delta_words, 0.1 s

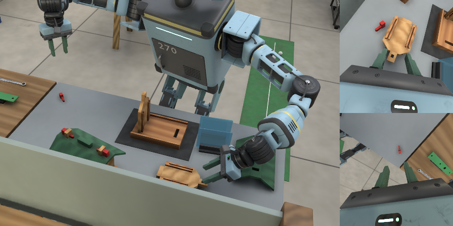R -391 781 1246, 0 100 -1, -83 0 -56, 40. L 189 955 795, -71 70 8, 9 -2 100, 50. Base. Camera 1022, 4 65 76, 100 -6 0

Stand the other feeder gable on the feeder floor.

R right 0 L right 7 down 3 near 11 tipaway 1 cw 9 tipleft 7 B500500500
